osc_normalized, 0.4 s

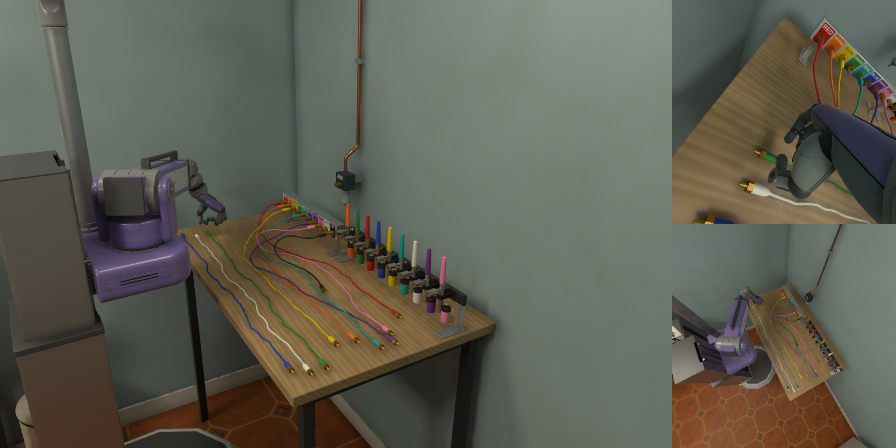R 369 416 36, -20 5 -98, 95 -22 -21, 5, tips 18 30 104, 18 66 105, 6 36 87, -9 32 78, -18 32 70. Base. Camera -190 -1332 742, 49 79 -36, 85 -53 0

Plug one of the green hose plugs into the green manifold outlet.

[-0.047, 0.005, -0.162, -0.105, 0.019, 0.276, 0.87, 0.000, 0.000, 0.000, 0.000, 0.000, 0.000, 0.000, 0.000, 0.000, 0.000, 0.000, 0.000, 0.000, 0.000, 0.000, 0.000, 0.000, 0.000]
